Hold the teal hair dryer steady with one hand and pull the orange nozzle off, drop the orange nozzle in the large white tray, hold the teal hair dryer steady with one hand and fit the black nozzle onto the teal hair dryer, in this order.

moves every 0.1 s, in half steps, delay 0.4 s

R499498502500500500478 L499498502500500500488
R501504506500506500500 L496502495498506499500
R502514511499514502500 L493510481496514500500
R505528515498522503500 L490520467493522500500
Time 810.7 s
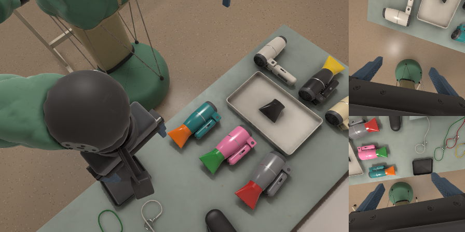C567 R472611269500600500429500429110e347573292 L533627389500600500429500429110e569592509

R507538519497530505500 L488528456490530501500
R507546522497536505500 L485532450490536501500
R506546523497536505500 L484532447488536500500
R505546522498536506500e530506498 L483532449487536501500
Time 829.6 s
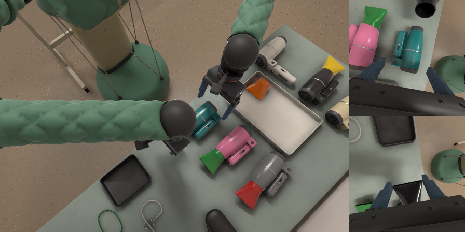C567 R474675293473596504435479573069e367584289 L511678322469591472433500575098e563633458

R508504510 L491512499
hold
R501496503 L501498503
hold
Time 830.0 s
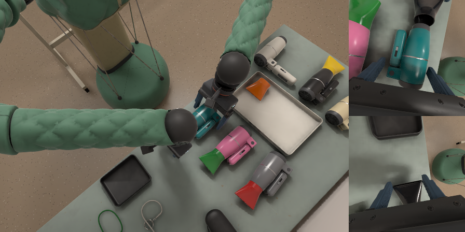C567 R475687294473596505435478572069e370589289 L507690318469591472433500575098e561638454

hold
hold
hold
hold
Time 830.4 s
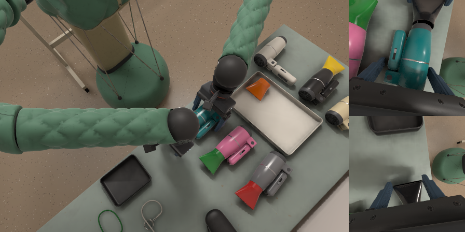C567 R476687295473596505435479573069e371589289 L506691318469591472433500575098e561639454

hold
L500496504497500501460
L500496504497500501460
L501498503500498500460
L501498503500500500490
L501498503500500500490
L501498503500500500490
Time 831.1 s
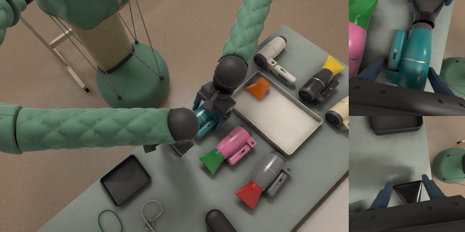C567 R476687295473596505435479573069e371589289 L506691318468590471433500575083e561639455

hold
hold
hold
hold
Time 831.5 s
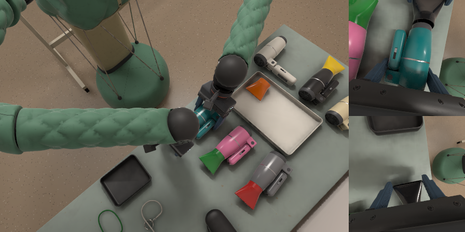C567 R476687295473596505435479573069e371589289 L507691318468591472433500574082e561639455

R504496505
R510496507
R514496511497502501500
R513498513
R513498513500500500500
R513496513
R511496512e528504504
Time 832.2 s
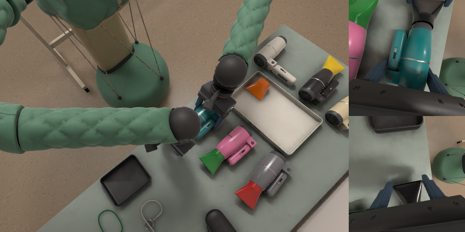C567 R477687296473596504435479573069e373589289 L507691318468591471433500574082e561639455

hold
hold
hold
R501496506501500498511
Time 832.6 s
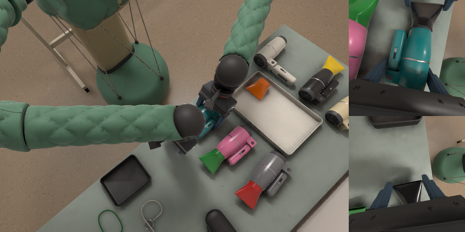C567 R479687297472596504435479573069e375588289 L507691318468591472433500575082e561639455

R500496504
R499496502
R496496500
R493498496502502497500
R491498496503502495500
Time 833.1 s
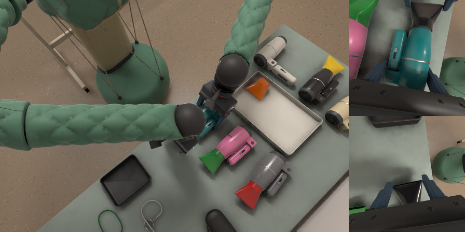C567 R479687297472596504435479573076e375588289 L507691318469591472433500574082e561639455

R489500495505502492500
R487502494508502491500
R489502495507502493500
R491502496506502494500
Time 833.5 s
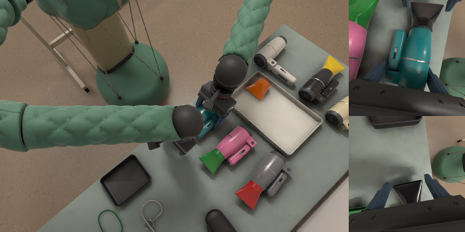C567 R478687296475597505435479573080e373589289 L507691318469591471433500574082e561639455

R496500500
hold
hold
hold
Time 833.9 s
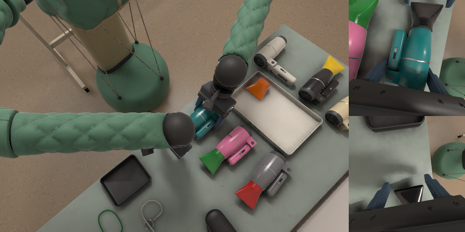C567 R476688295480597510435479573080e367591287 L507691318469591472433500574082e561639455

R499496502
hold
R499496502
hold
R499496502
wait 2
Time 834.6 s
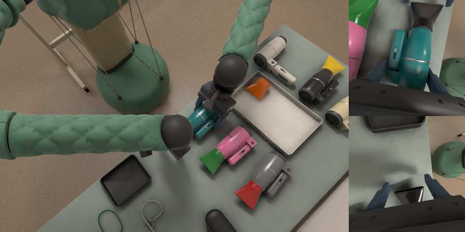C567 R475688294480597511435479573080e366591287 L507691318469591471433500574082e561639455

R501498506499500497462
R503498507
hold
R502496504
R505496508
R511496512
R514496516
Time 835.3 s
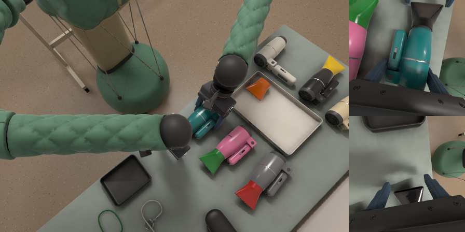C567 R476688295481598511435479573057e366592287 L507691318469591471433500574082e561639455

R514496516
R517496518
R519496519
hold
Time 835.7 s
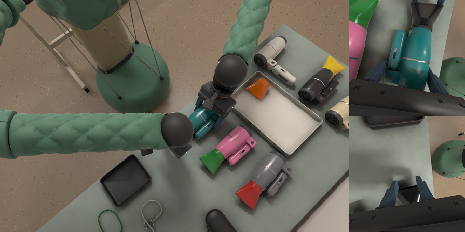C567 R477688296481598511435479573042e368592287 L507691318469591472433500574082e561639455

hold
R503496507
R499496502501502498500
R494496498
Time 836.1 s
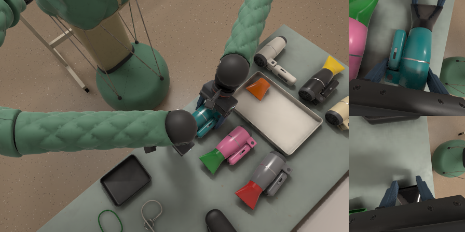C567 R479688297481598510435479573042e370592288 L508691319469591472434500575082e561639456

R491496496
R492496497
hold
hold
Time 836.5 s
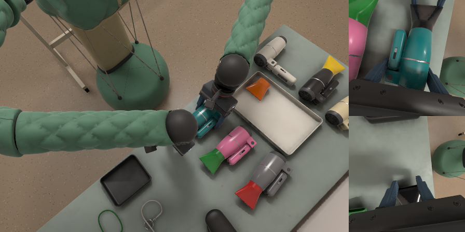C567 R478688297481598510435479573043e368592287 L507691318469591472433500575082e561639455

hold
R490478493500500500540e502496501 L499498502500500500516
R479454484500500500540e489486502
R472426477500500500540e475478503 L501494503
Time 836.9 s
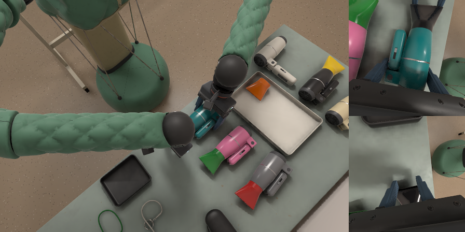C567 R477688296481598511435479573042e367592287 L507691318469591471433500574082e561639455

R469410478500500500527e472476503 L501490506
R470398476e471470505 L506474509
R471398479e477472506 L512460515
R476416482e487478506 L522438521
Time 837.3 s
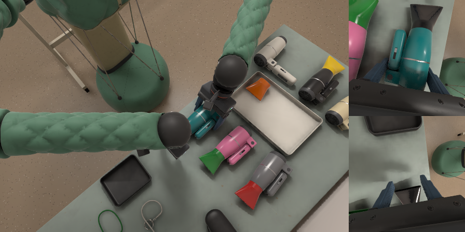C567 R474681293481598511435479573082e362588288 L507691318469591472433500574098e561639455

R482434488 L529420526
R490462493 L531408530
L528414530e510466521
L527422525e508468517
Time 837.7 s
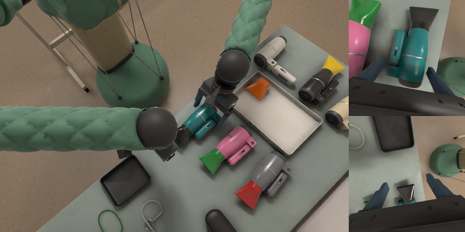C567 R468661288482598511435480573089e353581289 L509684320469591472433500574098e563635457

L519442519e503482507
L510468511e499494497
L503486507
hold
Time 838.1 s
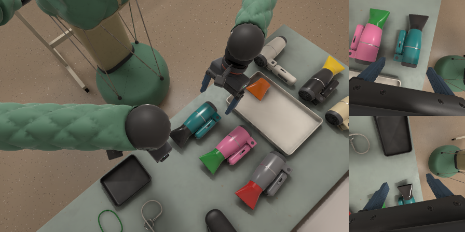C567 R467657287482598511435479573089e352580290 L515667326469591471433500574098e565627463

hold
hold
hold
hold
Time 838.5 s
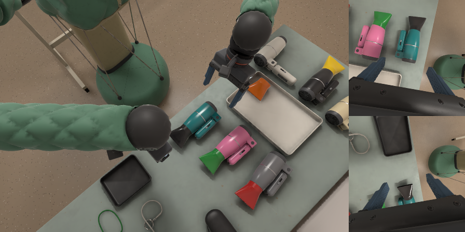C567 R467657287481598511435479573089e352580290 L516663327469591472433500574098e566625464

R500496504
hold
L501498503
hold
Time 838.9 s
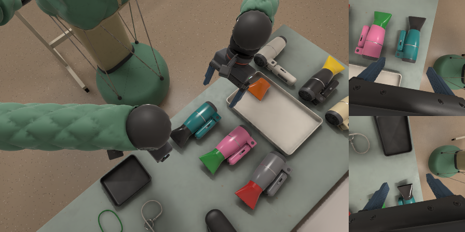C567 R467657287481598511435479573089e352580290 L516663327469591472433500574098e566625464

hold
hold
hold
hold
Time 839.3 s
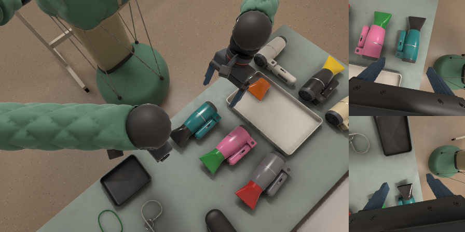C567 R467657287481598511435479573089e352580290 L516663327469591472433500574098e566625464

done
